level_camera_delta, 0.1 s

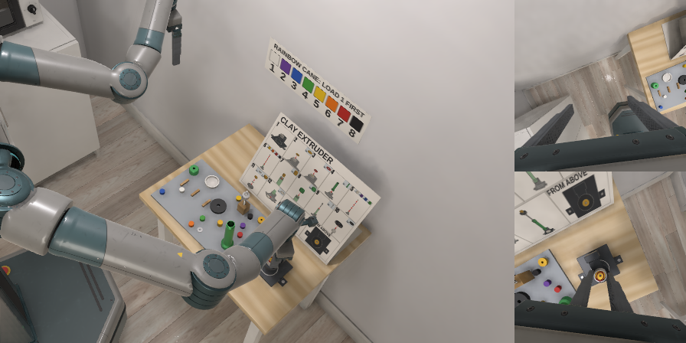R 229 1357 645, 0 100 0, 16 0 -99, 32. L -152 1123 1270, 0 100 0, 52 0 -85, 128. Base. Camera 1434, 11 81 58, 99 -13 0

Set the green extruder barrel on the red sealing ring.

R500495500500500500500 L500500500500500500500 B500500500
